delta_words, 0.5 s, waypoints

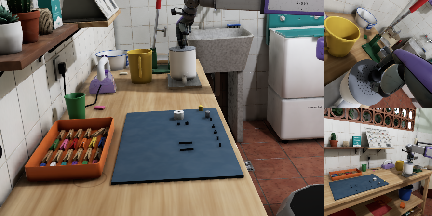R 76 321 1902, 0 100 -1, -31 1 95, 24, tips 14 26 121, 23 66 122, 6 64 122, -8 31 75, -17 31 67. Base. Camera 513, -2 32 95, 100 6 0

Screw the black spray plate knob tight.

R up 1 tipaway 1 cw 49 tipright 1 open 1t500500500i500500500m500501500r500500500l501499499 B500500500
